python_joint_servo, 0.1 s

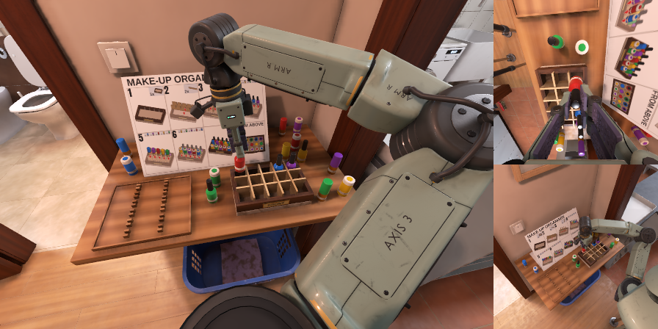R joints 55 117 -71 111 -63 103 -36, 632 25 151, 2 -14 -99, 99 13 0, 15. Torso joints 542. Base. Camera 238 1 475, 72 1 -70, 1 -100 0
arm.servo_j([0.964, 2.047, -1.240, 1.929, -1.093, 1.795, -0.635])
arm.gripper.move(0.015)
torso.move(0.542)
base.move(0.000, 0.000, 0.000)

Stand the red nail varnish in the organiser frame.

arm.servo_j([0.966, 2.042, -1.243, 1.932, -1.097, 1.790, -0.635])
arm.gripper.move(0.007)
